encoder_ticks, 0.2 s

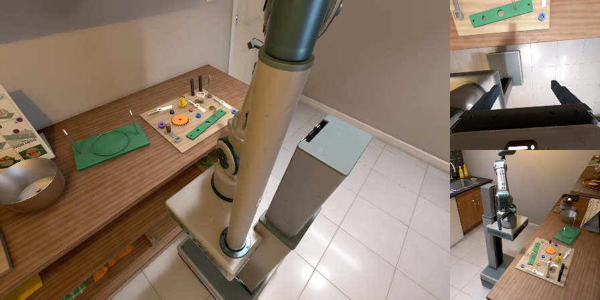R joints 16 -12 -44 126 -9 63 -54, 187 -282 267, 0 0 -100, 0 -100 0, 110. Torso joints 509. Base. Camera -166 336 678, 43 -52 -74, -72 -69 6
2226,1909,1550,3484,1940,2764,1429,110,509,0,0,2048

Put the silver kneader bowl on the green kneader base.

2227,1902,1557,3478,1937,2777,1435,110,509,0,0,2048
